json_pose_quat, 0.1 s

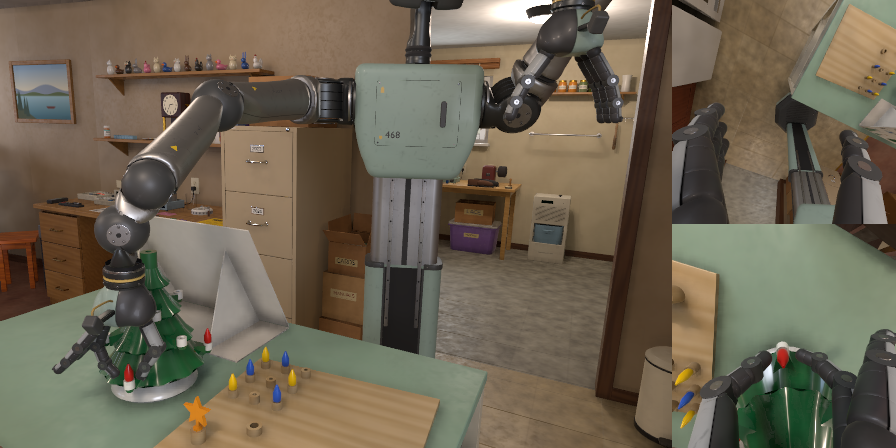R 638 -476 78, -2 -5 -100, 6 -100 5, 27, tips 0 -23 145, 23 98 134, 0 21 147, -23 96 135. L 511 195 501, 0 0 -100, 0 -100 0, 126, tips 0 76 145, 23 -74 147, 0 -74 147, -23 -74 147. Base. Camera 1304 -83 471, -98 -9 -20, -9 100 2
{"right": {"position": [0.638, -0.476, 0.078], "rotation": [0.024, 0.999, 0.032, -0.011], "gripper": 0.027, "thumb": [0.000, -0.023, 0.145], "index": [0.023, 0.098, 0.134], "middle": [0.000, 0.021, 0.147], "ring": [-0.023, 0.096, 0.135]}, "left": {"position": [0.511, 0.195, 0.501], "rotation": [0.000, -1.000, 0.000, 0.001], "gripper": 0.126, "thumb": [0.000, 0.076, 0.145], "index": [0.023, -0.074, 0.147], "middle": [0.000, -0.074, 0.147], "ring": [-0.023, -0.074, 0.147]}, "base": [0.000, 0.000, 0.000]}

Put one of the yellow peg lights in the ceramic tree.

{"right": {"position": [0.639, -0.472, 0.096], "rotation": [0.024, 0.999, 0.034, -0.011], "thumb": [0.000, -0.024, 0.145], "index": [0.023, 0.101, 0.130], "ring": [-0.023, 0.103, 0.129]}}
